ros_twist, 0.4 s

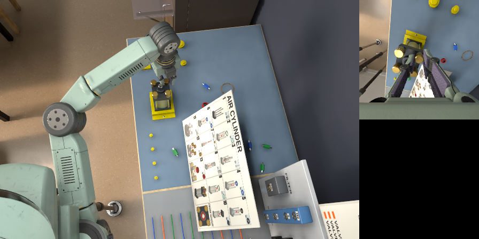R 506 505 1001, 0 -1 -100, 96 29 0, 20. Base. Camera 466 32 1938, 7 32 -95, 99 -14 2

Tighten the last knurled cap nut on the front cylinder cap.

twist: {linear: {x: 0.001, y: -0.001, z: 0.000}, angular: {x: 0.00, y: -0.01, z: -2.21}}
gripper: {position: 0.013}
cmd_vel: {linear: {x: 0.000, y: 0.000}, angular: {z: 0.000}}
